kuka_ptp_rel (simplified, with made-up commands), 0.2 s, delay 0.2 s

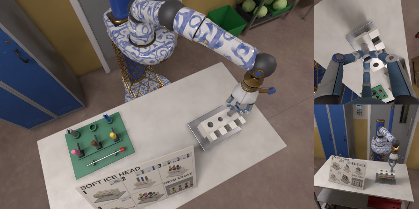R joints 8 54 41 55 -37 73 89, 687 101 203, 15 0 -99, 44 -90 6, 18, tips 0 -18 145, 14 8 145, -15 9 146. Torso joints 578. Base. Camera 747 -327 886, -34 20 -92, 54 84 -2

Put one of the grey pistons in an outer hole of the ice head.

PTP_REL {A1 -0.02, A2 1.07, A3 -0.94, A4 1.67, A5 -0.32, A6 -2.67, A7 0.65}
GRIP(3.0)
SET_thumb({thumb_x -1.0, thumb_y -0.4, thumb_z -0.2})
SET_index({index_x 0.3, index_y 0.9, index_z 0.6})
